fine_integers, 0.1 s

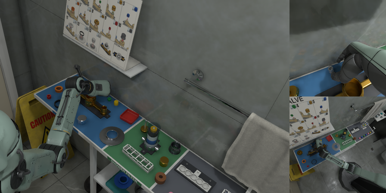R 744 427 51, 36 53 -77, 83 -56 0, 25, tips 19 25 149, 19 87 150, 8 52 89, -14 49 80. Camera 7 -450 988, 61 47 -64, 68 -72 12
74443,42745,5073,-23765,-12572,-8611,2515,1947,2547,14858,1941,8730,15033,791,5215,8948,-1373,4885,7986

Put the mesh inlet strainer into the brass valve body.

74928,43348,4557,-23765,-12571,-8617,1870,1947,3047,14858,2041,8130,15033,850,5229,8978,-1373,4902,7997
